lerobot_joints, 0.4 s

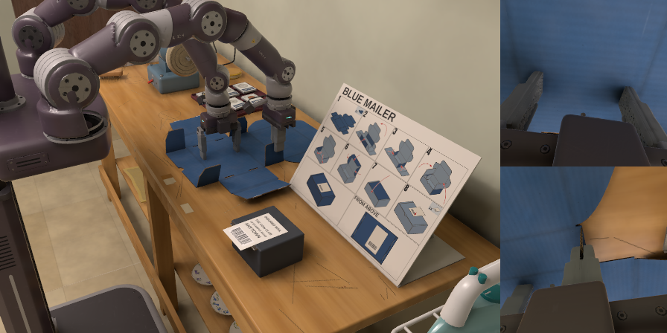R joints -6 68 5 61 -1 46 4, 587 -136 56, 1 -1 -100, 4 -100 1, 2. L joints -27 54 24 73 0 29 -66, 461 -19 15, 0 0 -100, -100 5 0, 93. Torso joints 743. Base. Camera -54 -1175 724, 40 76 -52, 88 -47 0
{"right_j1.pos": -6.0, "right_j2.pos": 67.8, "right_j3.pos": 4.7, "right_j4.pos": 61.1, "right_j5.pos": -0.8, "right_j6.pos": 46.0, "right_j7.pos": 3.9, "right_grip.pos": 2, "left_j1.pos": -27.3, "left_j2.pos": 53.9, "left_j3.pos": 24.2, "left_j4.pos": 73.1, "left_j5.pos": 0.5, "left_j6.pos": 28.8, "left_j7.pos": -65.8, "left_grip.pos": 99, "t1.pos": 742.7, "forward.pos": 0.0, "left.pos": 0.0, "turn_left.pos": 0.0}

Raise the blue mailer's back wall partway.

{"right_j1.pos": -5.9, "right_j2.pos": 63.5, "right_j3.pos": 6.8, "right_j4.pos": 66.2, "right_j5.pos": -0.6, "right_j6.pos": 42.0, "right_j7.pos": 3.7, "right_grip.pos": 1, "left_j1.pos": -27.2, "left_j2.pos": 55.5, "left_j3.pos": 24.1, "left_j4.pos": 72.1, "left_j5.pos": 1.5, "left_j6.pos": 28.8, "left_j7.pos": -68.4, "left_grip.pos": 100, "t1.pos": 741.8, "forward.pos": -0.1, "left.pos": 0.0, "turn_left.pos": 0.0}
